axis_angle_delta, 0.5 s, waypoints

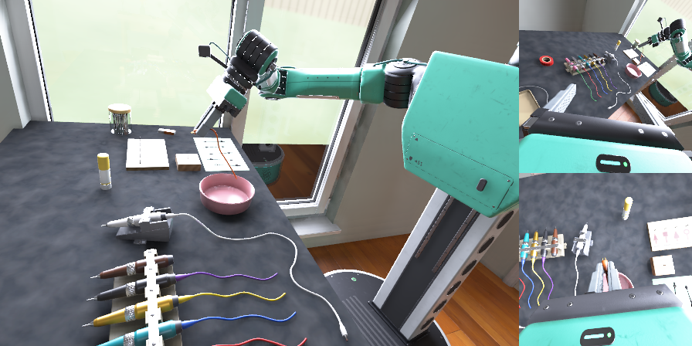R 643 -308 970, 51 -6 -86, -10 -99 1, 9. L 552 305 1050, 40 -80 -44, -81 -54 24, 110. Camera 859 285 1224, -49 -73 -48, -87 47 17

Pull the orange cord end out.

right position: 0.0 0.1 -0.6; gripper: 0.0
left position: 0.0 0.0 0.0; rotation: 0.30 -0.91 0.29 0.1
